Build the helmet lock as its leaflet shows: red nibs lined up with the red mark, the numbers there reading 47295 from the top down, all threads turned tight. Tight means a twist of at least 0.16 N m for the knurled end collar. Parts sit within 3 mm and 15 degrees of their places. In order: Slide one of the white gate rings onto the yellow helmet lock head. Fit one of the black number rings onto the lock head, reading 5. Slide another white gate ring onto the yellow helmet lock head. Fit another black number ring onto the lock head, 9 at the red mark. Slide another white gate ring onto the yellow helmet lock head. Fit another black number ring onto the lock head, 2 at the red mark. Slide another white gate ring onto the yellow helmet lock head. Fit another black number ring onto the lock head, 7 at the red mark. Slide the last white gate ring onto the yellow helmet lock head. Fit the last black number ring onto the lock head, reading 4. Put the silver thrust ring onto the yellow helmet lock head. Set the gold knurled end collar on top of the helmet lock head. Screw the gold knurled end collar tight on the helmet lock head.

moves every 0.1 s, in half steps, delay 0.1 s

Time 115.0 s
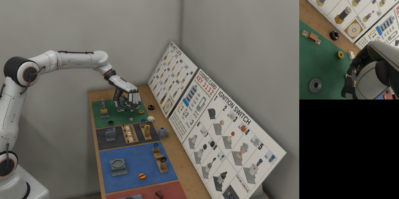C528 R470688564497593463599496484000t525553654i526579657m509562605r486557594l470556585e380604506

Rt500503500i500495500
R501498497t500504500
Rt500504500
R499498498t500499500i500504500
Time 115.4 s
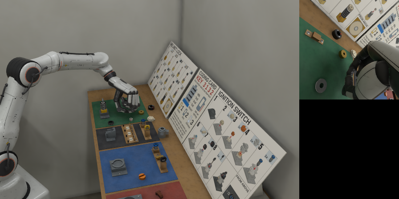C528 R470688564497593463599497484000t525557655i526575657m509562605r486557594l470556585e380604506

R497496499500502500500t500492500i499509499
R499496498t500487500i498514499
R499488498503494501500t500489500
R500476494506486500500
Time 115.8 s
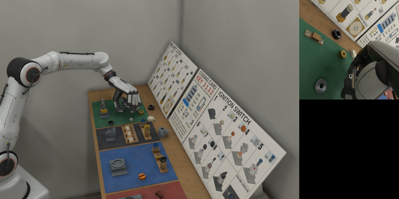C528 R470687564497593463599497485009t525545655i525589656m509562606r486557594l470556585e379603506

R504462486511478501500
R507460477513474502500
R513474464513472502500
R519496456513472500500
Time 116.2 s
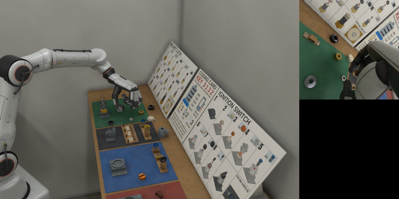C528 R472680560502596471600499504012t525543655i525590656m509562606r486557594l470556585e374597494

R517518461513474500500
R508530474512476498500
R502530487509482497500
R498522494508488497500
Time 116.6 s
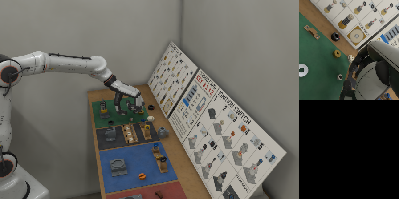C528 R475686555507597479598497521012t525543655i525590656m509562606r486557594l470556585e370593485

R499510496504494499500
R499502498
hold
hold
R501510502
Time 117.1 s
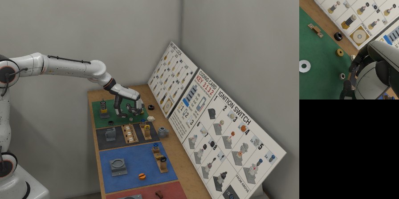C528 R475687555509598481597496524012t525543655i525590656m509562606r486557594l470556585e369593484

R504522505
R504522505
R501516502
R499512498
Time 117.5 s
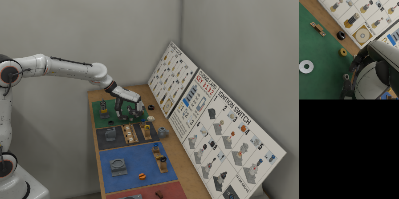C528 R476692556508598480597497524012t525543655i525590656m509562606r486557594l470556585e371594486

R499512498
R499506498
hold
hold
Rt500506500i501495500
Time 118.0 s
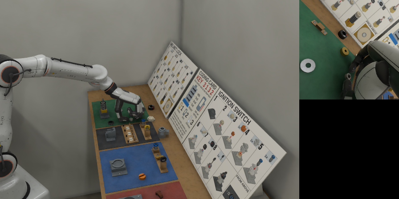C528 R476693556509598481597496524011t524543654i525590656m509562606r486557594l470556585e371594487

hold
hold
Ri500496500
Ri500496501
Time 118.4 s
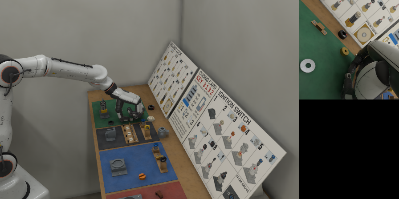C528 R476693556509598481597496524003t524549654i526585656m509562605r486557594l470556585e371594487

Rt500498500i500501500
Rt500500499i500500499m500500498r500500498l500500498
Rm500500496r500500496l500500496
R499496498t500501500i500498500m500500495r500500496
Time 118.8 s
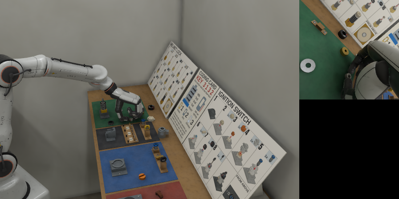C528 R476694556509598481597496524003t524548654i526585655m509562603r486557592l470556583e371594487

R499488498m500500495r500500496l500500496
R499474498500502500500t500501500m500500496r499501496l500501497
R499458498502510499500t500502500
R494448508502520499500
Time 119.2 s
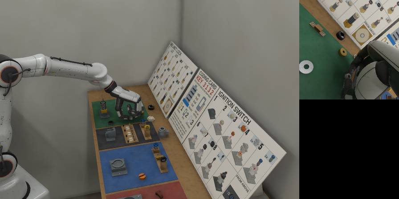C528 R476688556508598481598496521003t524549654i526584656m509562598r486558587l469557579e370593486

R486446521500530500500i500498500m500500499r500501499l501500499
R480472534498534501500
R477518539498532501500t500502499
R479546532498524501500
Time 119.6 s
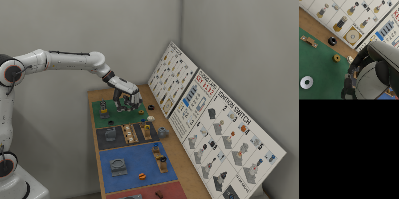C528 R472684563504598480600496497002t524549654i525583657m509562597r486559586l470557578e373596493

R487542519498516501500
R496526506499508503500i500498499
R498518501
R499514498
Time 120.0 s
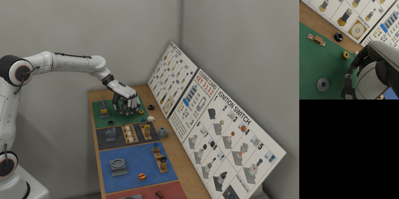C528 R470691565501598479599497490002t524549654i525583657m509562597r486559586l470557578e376599498

R499516498
R499512498
hold
hold
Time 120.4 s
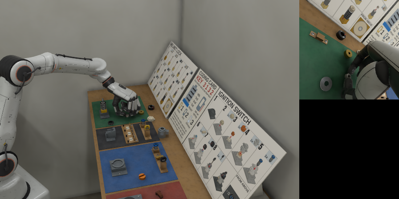C528 R470693565501598479599497490002t524549654i525583656m509562597r486559586l470557578e376599498

R499500498500502500500
R499498498t500501500i500499500
Rt500499500i500501500
R499498498500498500500t500498500i500502500
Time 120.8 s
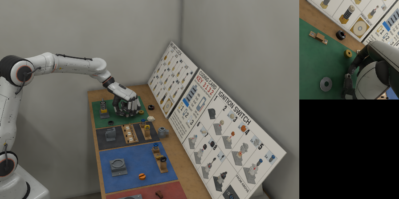C528 R470693565501598479599497489003t524549654i525583656m509562597r486559586l470557578e376599499

Rt500498500i500502500
R499494496t500497500i499503500
R499488496t500495500i499506500m500500501r500500501l500500501
R499482498502500499500t500495500i499506500m500500503r500500503l500500502
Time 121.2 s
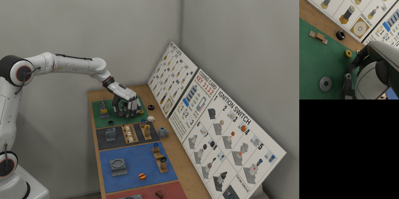C528 R470692565501598479599497490009t524545654i525588656m509562597r486558586l470557578e376599498

R499482496508498499500l501498504
R497484492515494499500m500500506r500500503l501498504
R494486489520492498500m500500506r500500503l501499503
R494486489523490499500m500500503r500500503l500500502
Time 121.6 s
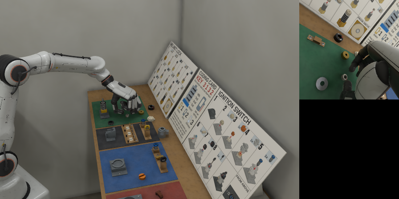C528 R470689565503599489600497494014t524541654i524592656m509562604r486558591l470555583e372595492

R497488491521492499500m500500502r500499502
R497490492516496499500r500499502l500500501
hold
hold
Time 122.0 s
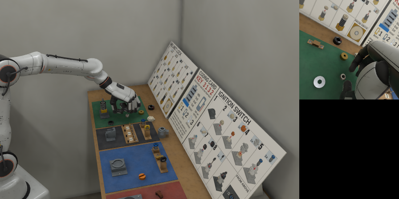C528 R469688564503600500600497497014t524541654i524592656m509561605r486557593l470555584e369593486

hold
R501510504t500502500i500498500
R505522509i501498499m500500499r500500499
R505524509500498500500i500498500m499500500r500500501
R503518503t501501500i500498500r499500500
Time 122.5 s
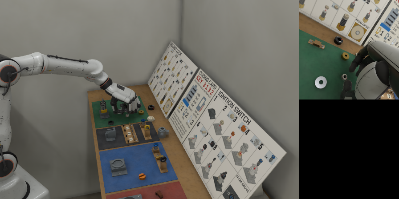C528 R470691565503600500600497497011t524543654i525590656m509561605r486557593l470555584e370594488

R499512498t501500500i500500501
R499512498
hold
Rr501500500
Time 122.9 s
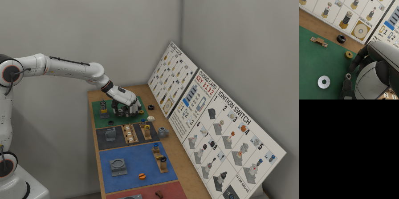C528 R470694566503600500600497498011t525543654i525590656m508561605r485557594l469555584e371594488

Ri499500500
hold
Rt500502500i500497500
Rt500504500i501495500
hold
Rt499503500i500495500
